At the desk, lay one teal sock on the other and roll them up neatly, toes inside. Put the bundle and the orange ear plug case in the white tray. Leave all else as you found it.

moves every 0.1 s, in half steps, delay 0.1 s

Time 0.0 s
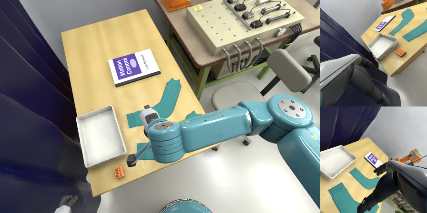C563 R491635297500600500465500594096t515488623i521606624m504606625e571597290 L425675232500600500535500406096t515512623i521394624m504394625e447644141

hold
B502497503
B507488511
B515476523
B522464533
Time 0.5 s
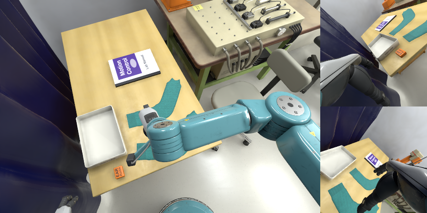C563 R491635298501600500463500593096t515488623i521606624m504606625e571597292 L426675232500600500537500407096t515512623i521394624m504394625e449644141

B527456541
B531451546
B533449549
B532449548
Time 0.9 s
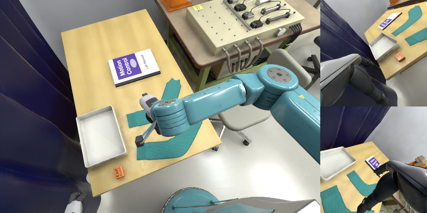C563 R491635310501600500452500588096t515488623i521606624m504606625e571597312 L435675237500600500548500412096t515512623i521394624m504394625e467644148

B530453545
B525460539
B519469530
B513479519
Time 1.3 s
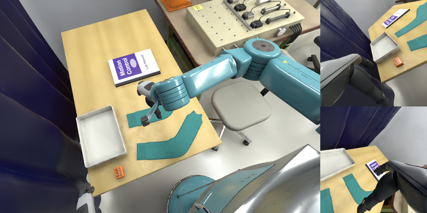C563 R489635322500600500441500581096t515488623i521606624m504606625e567597335 L443675242500600500559500419096t515512623i521394624m504394625e487644159

B506491509
hold
hold
hold
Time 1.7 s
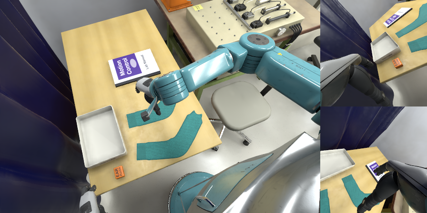C563 R488635324500600500439500579096t515488623i521606624m504606625e566597342 L444675243500600500561500421096t515512623i521394624m504394625e492644162

hold
hold
hold
hold
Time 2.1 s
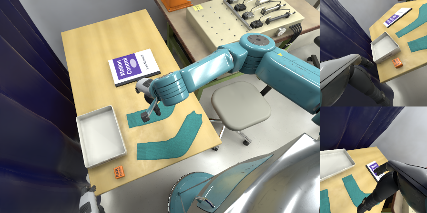C563 R488635324500600500439500579096t515488623i521606624m504606625e566597341 L444675243500600500561500421096t515512623i521394624m504394625e492644162

hold
hold
R500510500e497536494 L500510500e496504496
R500528500e494584487 L500526500e491514493
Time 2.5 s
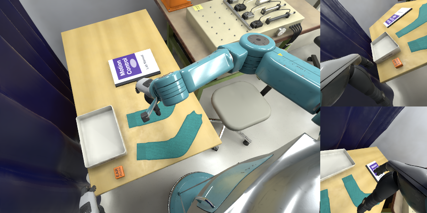C563 R488635324500600500439500579096t515488623i521606624m504606625e566597341 L444675243500600500561500421096t515512623i521394624m504394625e492644162

R500546500e492612481 L500544500e489526491
R498552502e490616479 L500552500e491532491
R500552502e489612475 L500552500e491534493
R500544500e487602473 L500542500e491532493
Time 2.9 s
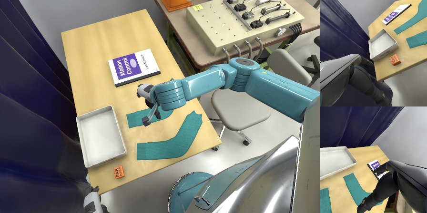C563 R488645324500600500439500579096t515488623i521606624m504606625e564617338 L444685243500600500561500421096t515512623i521394624m504394625e491648160

R502528498e483586472 L500526500e489526493
Re487556471 Le491510495
R500500498
R500498500
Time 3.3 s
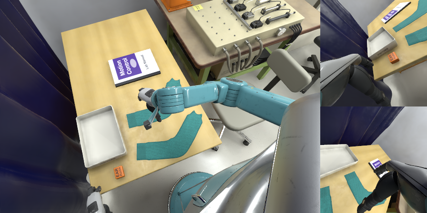C563 R488649324500600500439500579096t515488623i521606624m504606625e562635333 L444689243500600500561500421096t515512623i521394624m504394625e489653159

hold
hold
R527534511500502500500t500501500i500499500m500499500e535506522 L518506534500502500500t500499500i500501500m500501500
R557566520498504498500t500506501i500494501m500493500e571510542 L538510568498504498500t500494501i500506501m500507500
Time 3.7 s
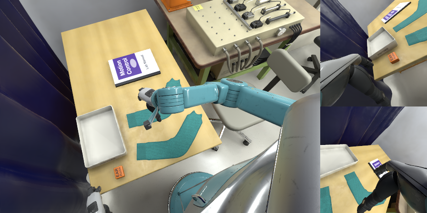C563 R488650324500600500439500579096t515488623i521606624m504606625e562635332 L444689243500600500561500421096t515512623i521394624m504394625e489653159

R573584526t500511501i500489501m500488500e589522538 L546508587t500489501i500511501m500512500
R573582526496504498500t500515501i500486501m500488500e589532522 L546504587498504498500t500485501i500514501m500512500
R573580524t500513500i500488500m500488500 L546502585498504498500t500487500i500512500m500512500
R573578524498504498500t500512500i500489500m500488500 L546500587498504498500t500488500i500511500m500512500
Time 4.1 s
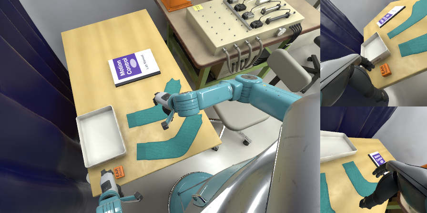C563 R503667329501600498441502581077t515501625i521592626m504594625e578640339 L453691261501600498559498419077t515499625i521408626m504406625e486661173

R573578526498504498500t500513500i500489500m500488500 L549498589498504498500t500487500i500511500m500512500
R573580526498504498500t500513500i500488500m500488500 L549500589498504498500t500487500i500512500m500512500
R573580524498504498500t500501500i500500499m500499500 L546500587498504498500t500499500i500500499m500501500
R571580524498506498500t500507499i500496499m500498499 L546504585500504498500t500493499i500504499m500502499
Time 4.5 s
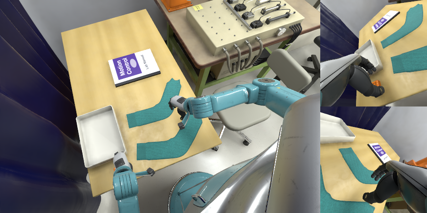C563 R516681334502600497443504582052t515514624i521580626m504581625e598646339 L462691277502600496557496418051t515486624i521420626m504419625e485669192

R567580524498504498500t500499500i500497500m500497500 L544524581500504498500t500501500i500503500m500503500
R563578523498504498500t500503500 L541550576498504498500t500497500
R557572520498504498500t500502500i500497500m500496500 L536572568498504498500t500498500i500503500m500504500e511502541
R548564517t500506500i500497500m500499500 L531578557500504498500t500494500i500503500m500501500e499498528
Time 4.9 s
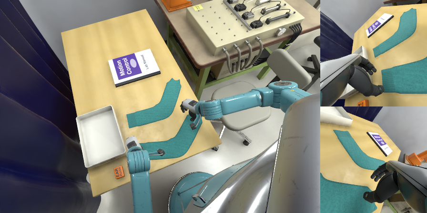C563 R532700339503600495446506584045t515517624i521576625m504577625e615648337 L472698296503600494554493416044t515483624i521424625m504423625e489671209

R529538509t501517497i500490498m500495499 L518554532t501483497i500510498m500505499e497498512
R510514503t500502500i500499500m500499500 Lt500499500i500501500m500501500
Rt500496500m500499500 Lm500501500
R500500500i500505501 Lt499508501i500495501
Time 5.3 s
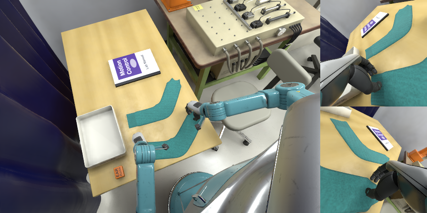C563 R537707341503600495447506584031t516526623i521571625m504574625e621647335 L475707302504600494553493415031t516474623i521429625m504426625e488671213

hold
hold
hold
R498504502 L498504500
R496508504 L498510502
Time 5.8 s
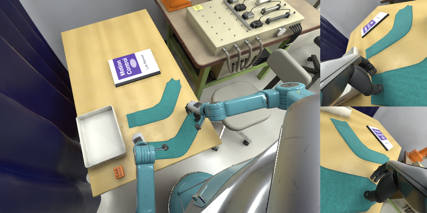C563 R537707341504600495447506584040t515520624i521574625m504574625e621647335 L475707302504600494553493415039t515480624i521426625m504426625e488671213

R496512504 L498512502500498500500
R498512502 L500512500
R500512498498498500500 L500512500
R500512498 L500512500
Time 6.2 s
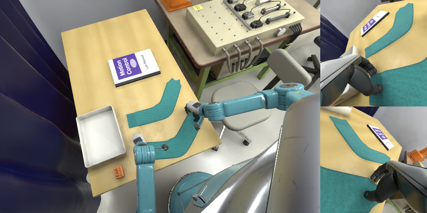C563 R537709342504600495447507584040t515520624i521574625m504574625e621648335 L475709302504600494554493416039t515480624i521426625m504426625e489671213

R500512500500500500500 L500512500
R500512500 L500512500
R500500498 L500500498
Lm500499501
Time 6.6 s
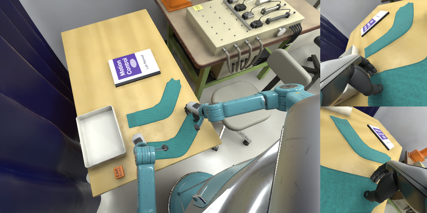C563 R537710342503600495446506584039t515520624i521573625m504574625e621648334 L475710302504600495554494416038t515480624i521427625m504427624e489671212

R500500500i500501501 L500500500m500499501
hold
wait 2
R502504500 L500504500
R502508500500500498500t500502501i500496500m500498501 L502508500t500498500i500502500m500502500
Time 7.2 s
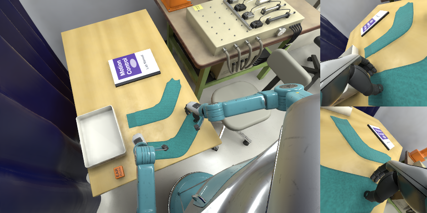C563 R537710342503600494446507584040t515519624i521573626m504574625e621648334 L475710302504600494554493416039t515480624i521426625m504426625e489671212

Rt500504501i500494500m500496501 L502508500498500500500t500496500i500504500m500504500
R502508500t500504500i500494500m500495500 Li500504500
Rt500505500i500493500m500494500 Lt500496500i500504500m500504500
Rt500505500i500492500m500494500 Lt500497500i500505500m500504500
